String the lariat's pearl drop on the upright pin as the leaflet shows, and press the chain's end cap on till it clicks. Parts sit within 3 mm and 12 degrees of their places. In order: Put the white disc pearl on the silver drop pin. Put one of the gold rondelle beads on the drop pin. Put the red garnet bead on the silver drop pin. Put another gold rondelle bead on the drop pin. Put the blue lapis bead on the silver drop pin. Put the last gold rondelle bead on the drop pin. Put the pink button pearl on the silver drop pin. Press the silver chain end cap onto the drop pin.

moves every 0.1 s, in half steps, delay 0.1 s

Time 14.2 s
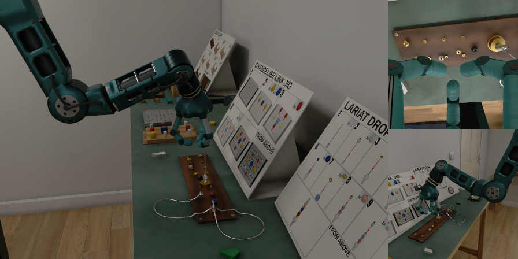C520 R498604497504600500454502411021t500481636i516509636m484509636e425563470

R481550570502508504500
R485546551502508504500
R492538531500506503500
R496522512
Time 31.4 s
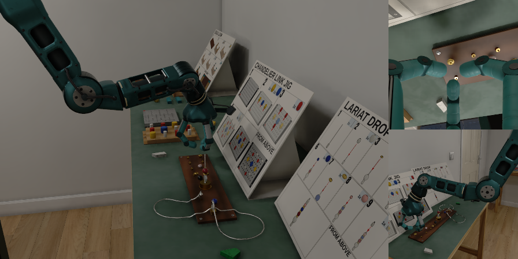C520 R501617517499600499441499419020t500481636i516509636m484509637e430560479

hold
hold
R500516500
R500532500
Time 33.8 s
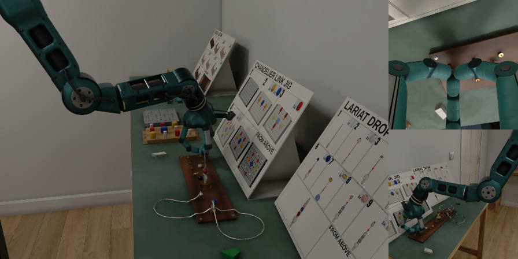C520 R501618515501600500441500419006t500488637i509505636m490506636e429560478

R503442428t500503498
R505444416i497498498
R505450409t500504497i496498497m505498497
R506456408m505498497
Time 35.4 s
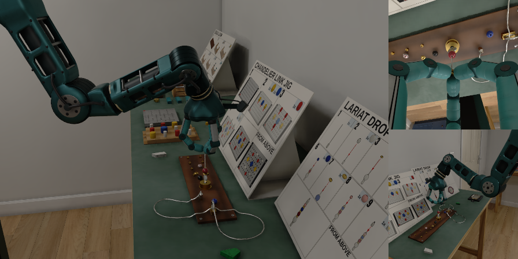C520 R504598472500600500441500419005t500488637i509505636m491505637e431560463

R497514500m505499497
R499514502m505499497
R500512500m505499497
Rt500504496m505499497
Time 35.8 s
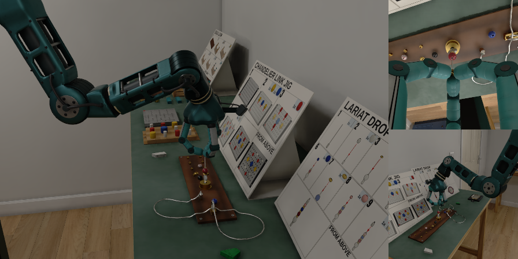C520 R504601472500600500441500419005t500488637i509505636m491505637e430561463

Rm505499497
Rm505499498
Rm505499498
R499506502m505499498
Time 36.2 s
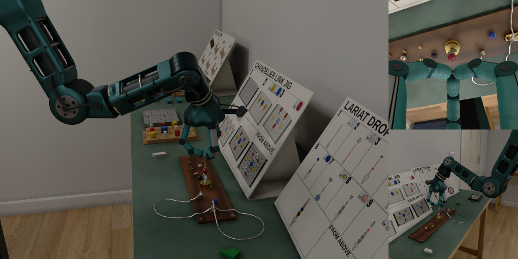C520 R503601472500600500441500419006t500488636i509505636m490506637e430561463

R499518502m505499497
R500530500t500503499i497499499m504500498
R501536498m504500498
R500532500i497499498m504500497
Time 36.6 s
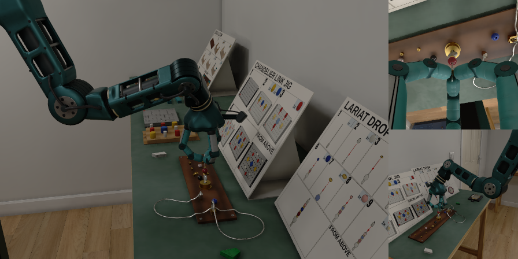C520 R503606472500600500441500419005t500488636i509505636m490506637e429561463

R500524500i497499498m504500498
R500512500i497499498m504499498
R500504500i497499498m504499498
Ri497499498m504499498
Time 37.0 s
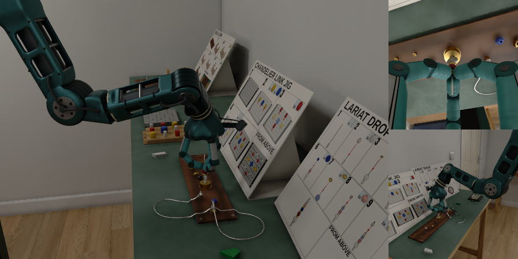C520 R503610472500600500441500419005t500488637i509505637m490506637e428562463

Ri497499498m504499497
Ri497499498m504499497
R500500500t500501499i498500499m502500499
Rt500501500i500500501m500500501
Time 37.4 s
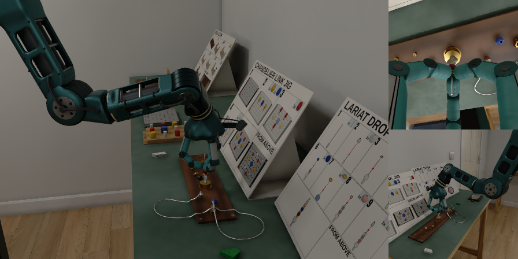C520 R503610472500600500441500419006t500488637i509505637m490506637e428562463

Rt500499500i501501500m499501500
Rt500498500i502501500m498501500
Rt500497500i503502500m497501500
Rt500494500i506504500m494503500
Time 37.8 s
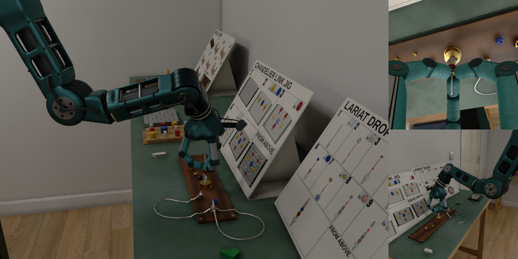C520 R503610472500600500441500419008t500487637i510506637m489506637e428562463

Ri506503500
Rm496502499
hold
hold
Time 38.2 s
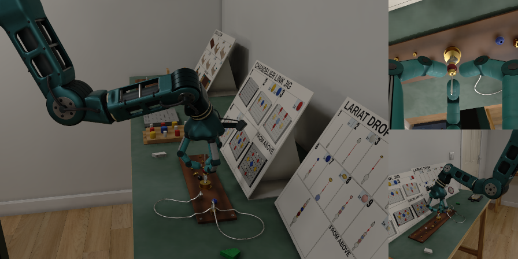C520 R503610472500600500441500419021t500481637i516509637m484509636e428562463

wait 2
R500482500500492500500
R500462500500484500500
R501454498498474499500
R501458496497468500500
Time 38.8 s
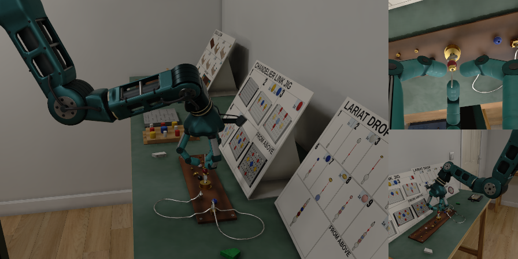C520 R503606472500600500446500416021t500481637i516509637m484509636e429561463

R505464484497464500500
R510470470498464499500
R511484458498464499500
R510500453497464500500
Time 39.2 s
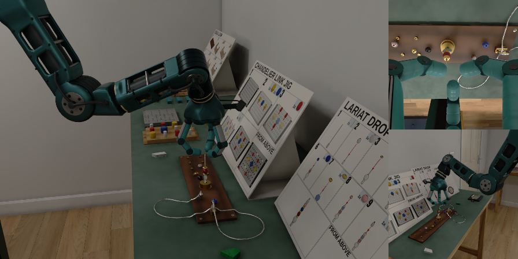C520 R504599469502600498469499405021t500481637i516509637m484509636e435558461

R511512451497464500500
R513520455497464500500
R512530460497464500500
R509538464496466499500
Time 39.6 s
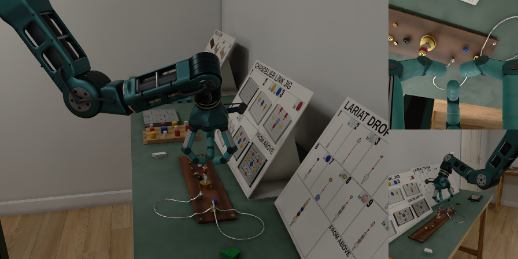C520 R507600459503600497495497400021t500481637i516509637m484509636e441555456

R505554469497478500500
R505564476
R502560487
R501546496
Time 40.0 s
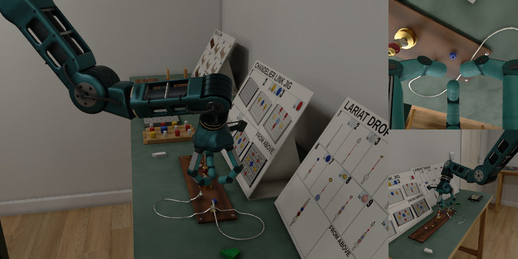C520 R509611452503600496511496401021t500481637i516509637m484509636e445552453

R500526500
hold
hold
hold
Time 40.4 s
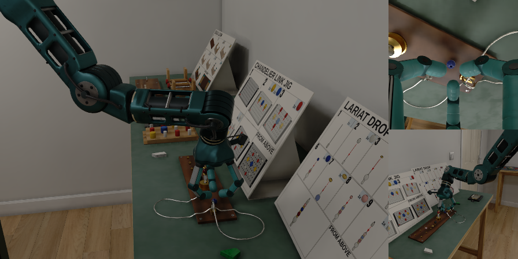C520 R509618452503600496511496401021t500481637i516509637m484509636e446551453

R502518501
R502534501
R502532501
R502518501500500497500
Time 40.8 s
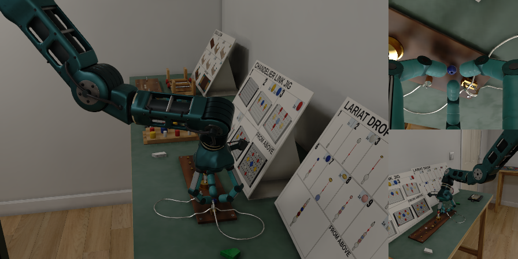C520 R509622452503600496511496401021t500481637i516509637m484509636e447550453

R500508500
hold
hold
hold
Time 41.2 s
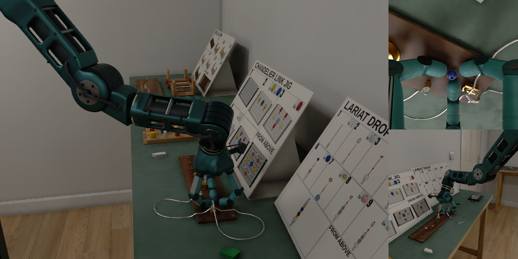C520 R509624452504600496511496401021t500481637i516509637m484509636e446551453

Rt500503500i497498500m502499500
Rt500506500i495497500m504498500
Rm504498500
Rt500505500i495497500m504497500
Rt500504500i495497500m504497500
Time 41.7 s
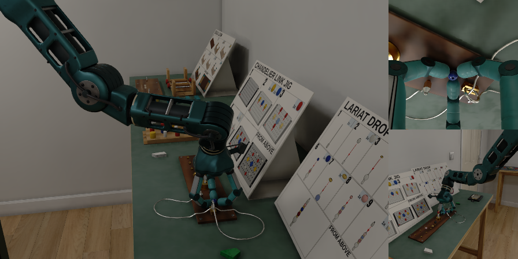C520 R509624452504600496511496401012t500486637i512507637m486508637e446551453

Rt500500499i498499498m501499499
Rt500502498i496498496m504498497
Rt500504496i494496494m506496494
R500498500
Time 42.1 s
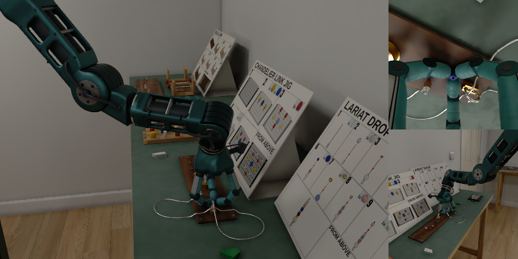C520 R509624452504600496511496401010t500487637i511506637m488507637e446551453

R500486500
R500470500
R500452500500504500500
R499436504500506500500
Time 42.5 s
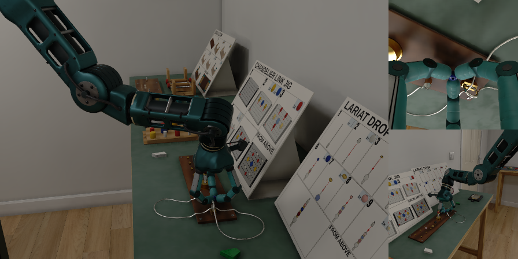C520 R509621452504600496511496401008t500488636i510506636m488507635e446551453

R496424519500506500500
R490418537502504501500
R487422555502506501500
R485434564499506502500
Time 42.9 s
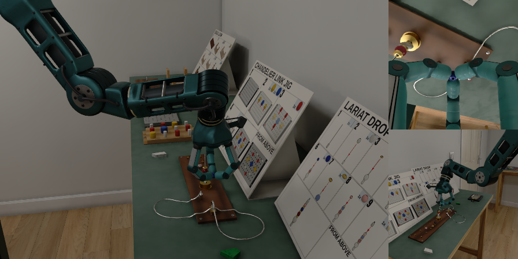C520 R508605456504600496507496400008t500488636i510506636m488507635e443553455

R485454568499506502500
R486474562500506500500
R488500543502504501500
R495518524502504501500
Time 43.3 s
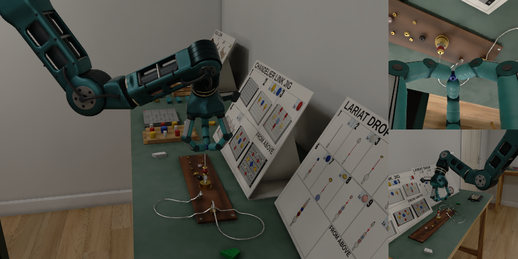C520 R505595469504600495503495400008t500488636i510506636m488507635e440556461

R498518509
hold
hold
hold
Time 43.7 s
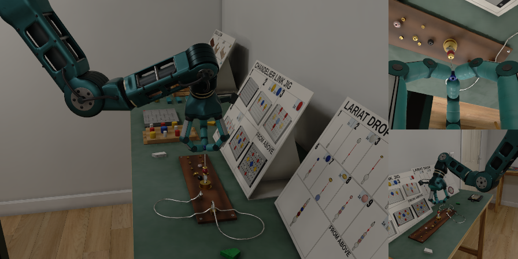C520 R504598472503600496501496400008t500488636i510506636m488507635e439556462

R502508501
R500516503
R500518503
R500514500
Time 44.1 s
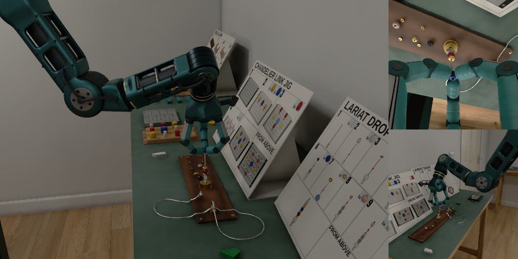C520 R504600473503600496501496400008t500488636i510506636m488507635e439557462

R500508500
hold
hold
R500518500
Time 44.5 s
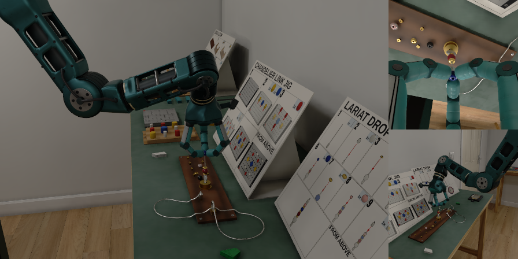C520 R504601473503600496501496400008t500488636i510506636m488507635e438557463

R500536500
R500538500
R500528500t500504497i495496496m505496497
R500516500
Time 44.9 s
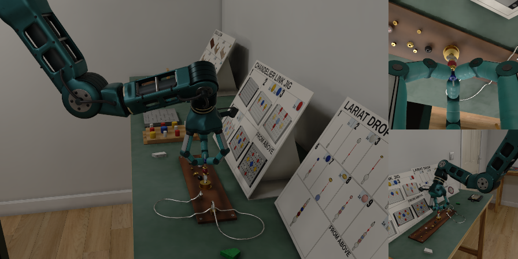C520 R504608473503600496501496400008t500488636i510506636m488507635e437557463

hold
hold
hold
Rt500502499i497498498m503498498
Rt500500501i499500500m501500500
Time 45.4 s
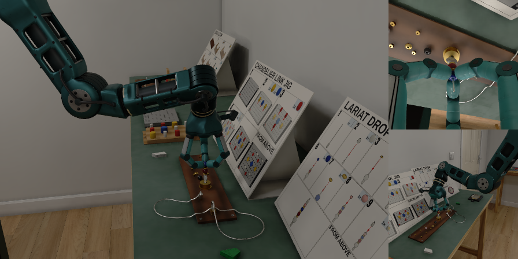C520 R504609473503600496501496400008t500488635i510506636m488507636e437557463

Rt500499500i501500500m499500500
Rt500498500i501501500m499501500
Rt500498499i502501499m498501499
Rt500497499i503501499m498501499
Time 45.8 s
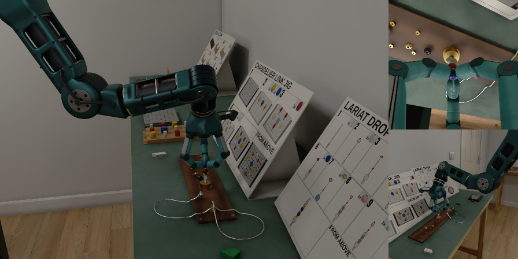C520 R504609473503600496501496400011t500486636i511507636m487508636e437557463

Rt500496500i504502500m497502500
Rm498501501
hold
Ri501501500
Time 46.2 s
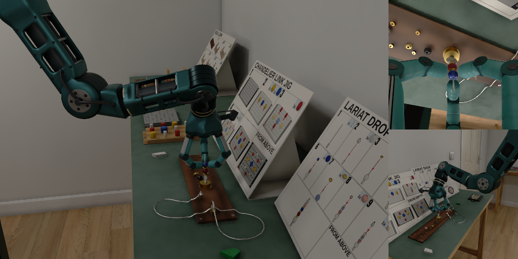C520 R504609473503600496501496400019t500482636i515509636m484509636e437557463

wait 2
R500476500
R499452504
R491450528
R481468556500502500500
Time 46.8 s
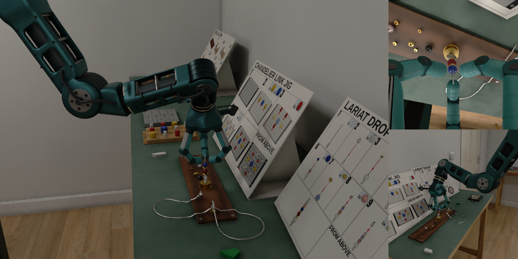C520 R504604473503600496501496400020t500482636i516509636m484509636e437557463

R477506572502508501500
R478544573503516502500
R483564557505522504500
R489566534506524502500
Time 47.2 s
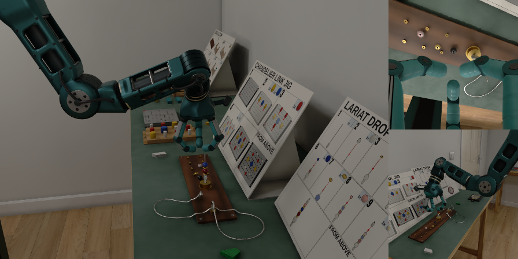C520 R500604486502600497495497400020t500482636i516509636m484509636e433559467

R494558515506524502500
R496546505504520501500
R499526502503512500500
hold
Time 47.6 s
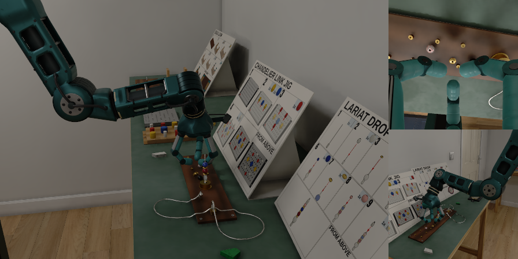C520 R498617491500600500478500402020t500482636i516509636m484509636e429561468

hold
hold
R501520498
R500538497
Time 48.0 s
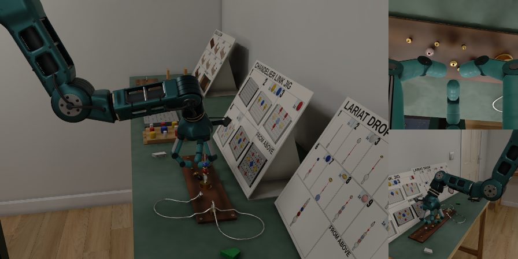C520 R498618491500600500477500403020t500482636i516509636m484509636e428562468

R498534499
R500520500
R500510500
Rt500498501
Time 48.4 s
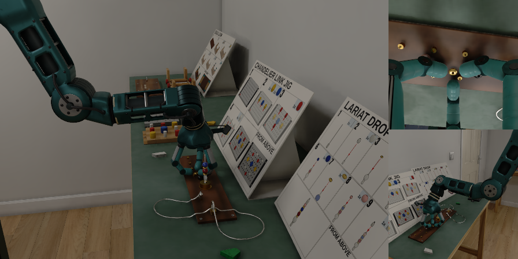C520 R498623491501600501477501403020t500483635i516509636m484509636e428561468

Rt500498502
hold
Rt500502502i498499501m502499500
R500508500t500504501i496498500m504498500
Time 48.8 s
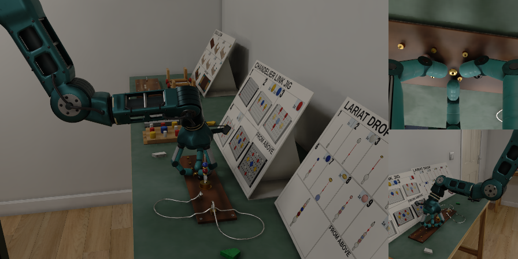C520 R498623491501600501477502403020t500482635i516509636m484509636e428561468

Rt500505501m504497500
Rt500504500i495497500m504497500
Rt500504501m504497500
Rt500503501i496498500m504497500
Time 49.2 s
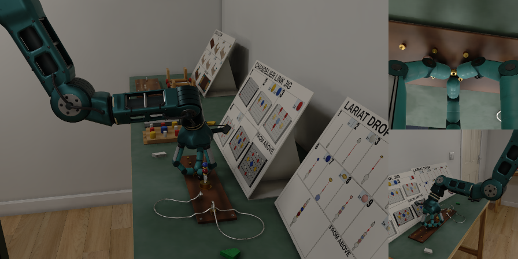C520 R498623491501600502477502403010t500488636i512507636m488507637e428561468

Rt500503501i495497500m505497500
Rt500503502i499500500m501500500
Rt500503501
Rt500503501
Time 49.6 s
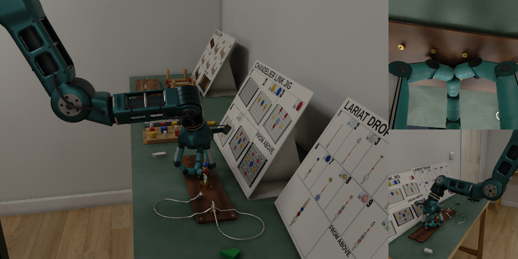C520 R498623491501600501477501403004t500492635i510506638m490506638e428561468

Rt500499501i495497497m504498498
Rt500499500i493496496m506496496
R500504497499500502500
R500490497
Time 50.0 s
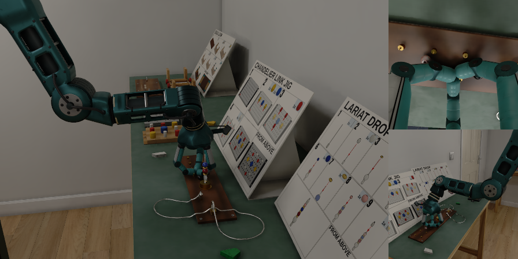C520 R498624491501600501477501403002t500494634i510506638m490506637e428561468

R501470496
R503444490t500501500
R505426479
R510414463
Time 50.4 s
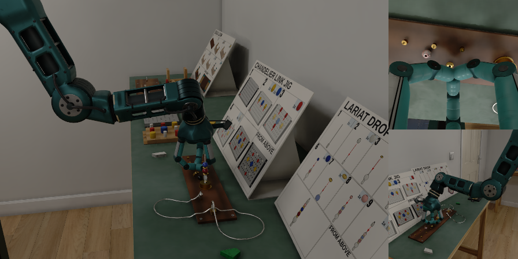C520 R498618490500600500477500403000t500493635i507504637m493504636e428561468

R516414447
R519428437500500500500
R521446438
R516474452t500500501i498499498m502499499
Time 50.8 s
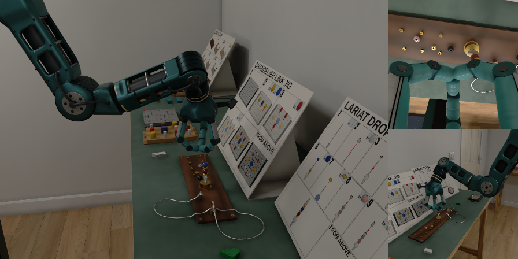C520 R501600480501600500477501403000t500493635i507504637m493504636e433559465

R511498466
R505506484
R501504496t500501500i497498498
hold
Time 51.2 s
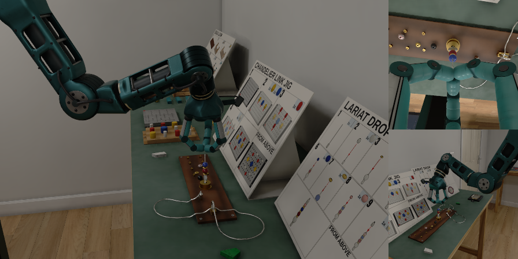C520 R504598472500600501477501403000t500493635i508504637m492504637e436558462

hold
R495498521502494497500
R486502542505488496500t500497500i500500498m500500498
R479528562506484495500t500492501i505503499m495503499
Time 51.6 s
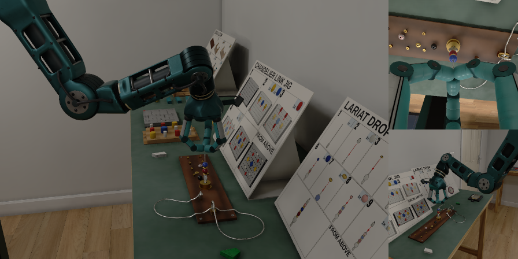C520 R503598474501600501478501402000t500493635i508504637m492504637e436558462

R478554571506484495500t500489502i508505500m492505500
R478570566506484495500t500491501
R485572551506484495500
R490562530506486495500
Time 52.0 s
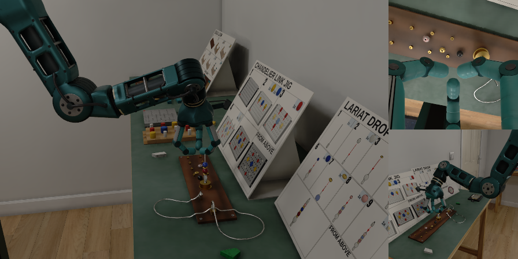C520 R499607487504600505490506401017t500483637i514508636m486508636e430561466

R495548514506488495500
R498526506
R499510502
hold
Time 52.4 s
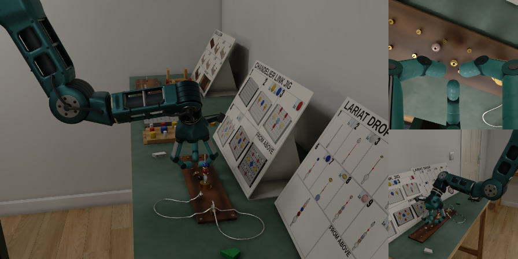C520 R498617492507599510498510400020t500481636i516509637m484509636e428562467

hold
R500518500
R501536498
R501534498
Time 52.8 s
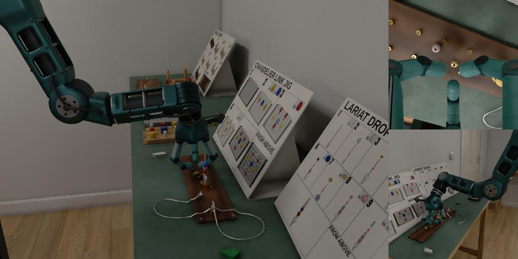C520 R498619492507599510498510401020t500481636i516509637m484509636e428562467

R503520500
R500508500
hold
hold
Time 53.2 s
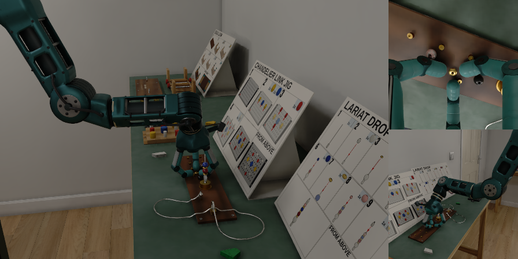C520 R498624492507599510498510401020t500481636i516509637m485509636e428561467

Rm498501501
Rt500503500i497498499m501499501
Rt500505500i495497499m503498501
Rt500505500i495497500
R502502501t500504500i496498500m503498501
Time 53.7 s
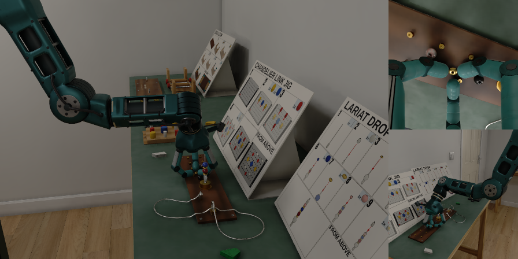C520 R498624492507599510498510400014t500485636i513507636m487508636e428562467

Rt500504500i496498500m504498501
Rt500504500i496497500
Rt500504500i496498500m504498501
Rt500500499i499499499m501500500
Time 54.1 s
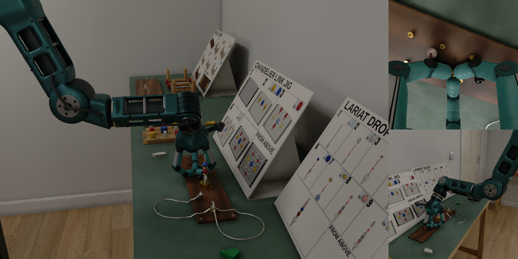C520 R498624492507599510498510401006t500489637i509505637m489506636e428562467

Rt500502497i496498496m503498497
Rt500503497i495497495m504498496
R503500500i496497496
R501486498t500503498
